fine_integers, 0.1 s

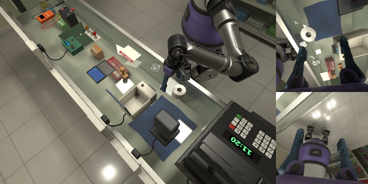R 445 15 247, 0 0 -100, 0 -100 0, 100. L 322 609 146, 0 13 -99, 71 69 9, 99. Camera 423 1032 829, 7 -48 -88, -100 -3 -7
44469,1512,24681,-31407,4,-1,10000,32189,60860,14606,-11978,-28461,-1817,9887

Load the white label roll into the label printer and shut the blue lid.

44476,1514,24681,-31408,5,-3,10000,31359,60720,14208,-11969,-28410,-1563,9887
